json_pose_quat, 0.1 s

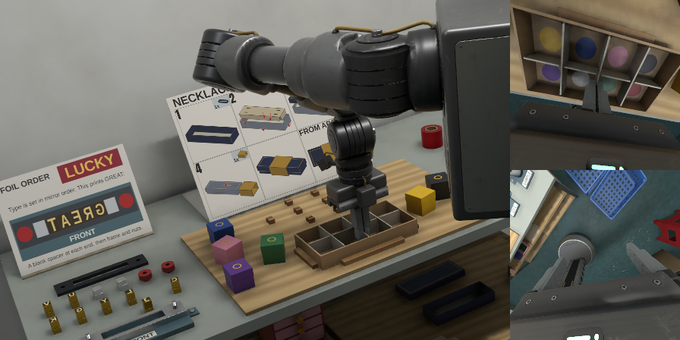R 445 -388 381, 0 0 -100, 0 -100 0, 110. L 374 340 39, 0 0 -100, 55 -83 0, 2. Base. Camera -1021 213 832, 89 20 -41, 15 -98 -16
{"right": {"position": [0.445, -0.388, 0.381], "rotation": [0.000, 1.000, 0.000, 0.000], "gripper": 0.110}, "left": {"position": [0.374, 0.340, 0.039], "rotation": [0.001, 0.957, 0.290, 0.001], "gripper": 0.002}, "base": [0.000, 0.000, 0.000]}

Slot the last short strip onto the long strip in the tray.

{"left": {"gripper": 0.042}}
